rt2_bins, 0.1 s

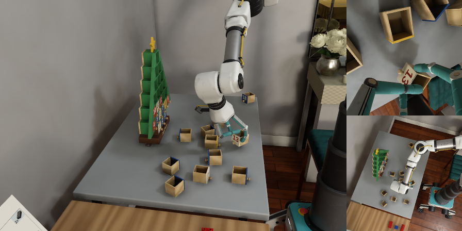R 425 31 55, -33 -35 -88, -68 -56 47, 44, tips 0 30 179, 25 12 201, -25 12 202. Camera 515 976 653, 12 -88 -47, -99 -12 -5

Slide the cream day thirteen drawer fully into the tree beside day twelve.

0 132 125 135 124 113 103 212 128 128 128 128 128 128 128 128 128
